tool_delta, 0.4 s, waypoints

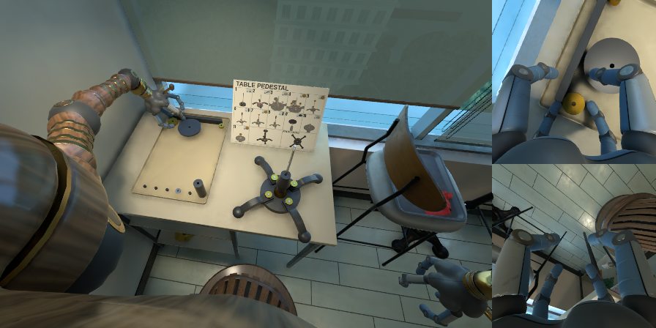R 558 768 30, 0 100 0, -95 0 31, 80, tips 0 -50 179, 50 0 179, 0 50 179, -50 0 179. L -371 795 821, 46 88 12, 78 -34 -52, 87, tips 0 53 178, 54 1 179, 0 -54 178, -54 1 178. Base. Camera 1702, 0 84 55, 100 0 0

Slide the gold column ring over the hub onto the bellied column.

R500500500500500500499i500500500m500500500r500500500 L498497508500500500501t500501500i500500500m500500500r500500500 B500500500
